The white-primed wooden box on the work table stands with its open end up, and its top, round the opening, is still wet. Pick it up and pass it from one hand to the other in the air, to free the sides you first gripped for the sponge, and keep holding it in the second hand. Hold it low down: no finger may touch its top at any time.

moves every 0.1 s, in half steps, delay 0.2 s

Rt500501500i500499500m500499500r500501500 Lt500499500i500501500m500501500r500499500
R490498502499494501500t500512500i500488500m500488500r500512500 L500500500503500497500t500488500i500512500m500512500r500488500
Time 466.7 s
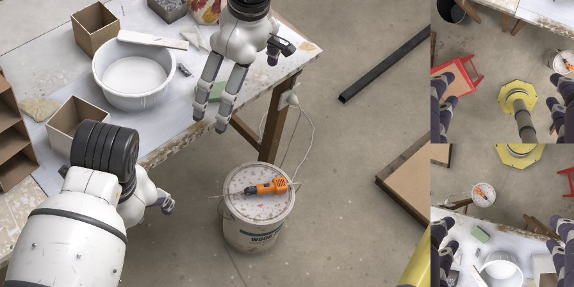C556 R527765469500600500447500415202t529383735i529616735m471616735r471384735e633664518 L469775373500600500553500585201t529617735i529383735m471383735r471617734e453709258

R475496504499486504500 L499502501510500493500r500488500
R455496505499478507500t500510499i500489499m500489499r500511499 L499502501516500485500t500490500i500511500m500511500r500489500
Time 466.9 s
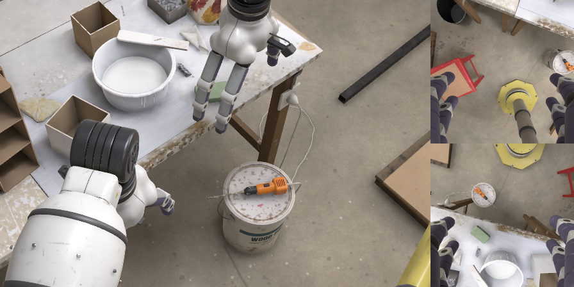C556 R526765469500600500448499414199t529387735i529612735m471612735r471388735e633664518 L469775373501600501553499585200t529613735i529387735m471387735r471613735e453709257

R438498505499470510500t500506499i500490499m500490499r500510499 L497502500523500481500t500494500i500511500m500511500r500489500
R428500507498464511500t500505500i500489500m500489500r500511500 L496502502528500479500t500495500i500511500m500511500r500489500
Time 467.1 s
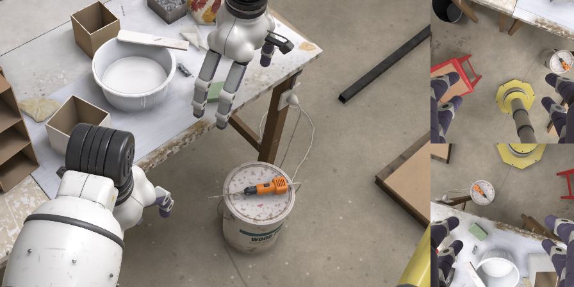C556 R524765470498600499453498412184t529395735i529605735m471605735r471395735e632665518 L469775374503600504553495585185t529605735i529395735m471395735r471605735e453710256

R427502508496462513500t500506500i500495500m500495500r500505500 L496504502528500479500t500494500i500511500m500511500r500489500
R424504511496462516500t500508500i500495500m500495500r500505500 L496502502527500476500t500493500i500504500m500504500r500496500
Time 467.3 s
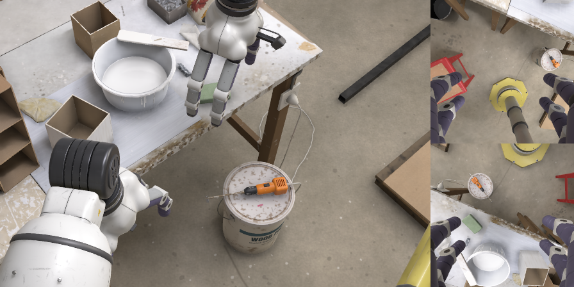C556 R517765470495600498464496407174t529399734i529598734m471598734r471402734e630667518 L469775374510599512552485584174t529601735i529402735m471402735r471598735e454713250

R424508511496464516500t500503500i500499500m500499500r500501500 L496502502527498476500t500492500i500504500m500504500r500496500
R423510510496464516500t500504502i500485502m500485502r500515502 L496504502527498476500t500492500i500504500m500504500r500496500
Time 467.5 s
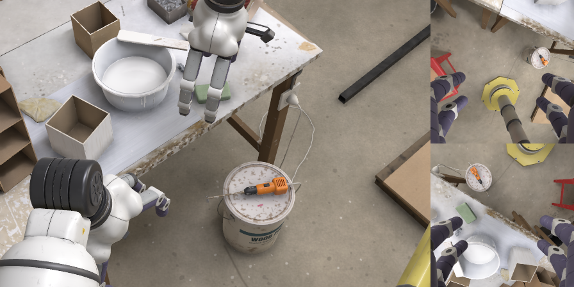C556 R507765471491599494481493402164t529405734i529594735m471594735r471406735e625673518 L469775375519595523551470581162t529596735i529408735m471408735r471592735e455719240

R424514509498464514500t500502500i500498500m500498500r500502500 L496504502529498478500t500500501i500507500m500507500r500492500
R423516510499464516500t500502500i500496500m500496500r500504500 L494504503529500478500t500490501i500523501m500523501r500476501
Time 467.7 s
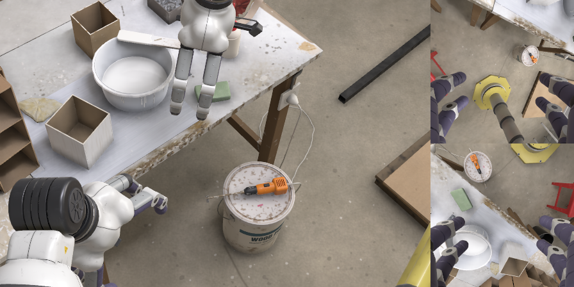C556 R499766472487599491495490401159t529406735i529590735m471590735r471410735e621677518 L470775376527591531547459578155t529591735i529410735m471410735r471590735e457723234

R424518509499466516500t500513500i500485500m500485500r500515500e466534493 L496504502529500478500t500498500i500500499m500500499r500500499
R425518510498466517500t500501499i500503499m500503499r500497499e466536493 L497504503529498478500t500489499i500510500m500510500r500491500
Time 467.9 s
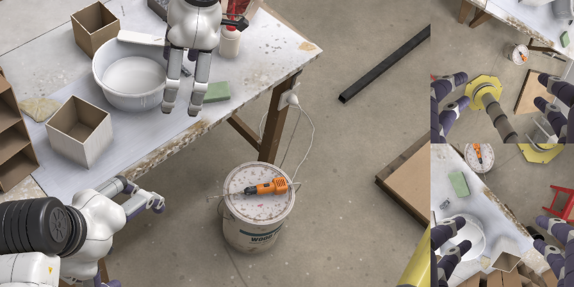C556 R491768473485598488509490401154t529408735i529588735m471588735r471412735e616681517 L469776377534585540544448573145t529589736i529418735m471418735r471581735e459728229

R424520511498464517500t500498499 L497506503527498476500t500503499i500489499m500489499r500512499
R424522511496464516500 L497506503527498476500i500492500
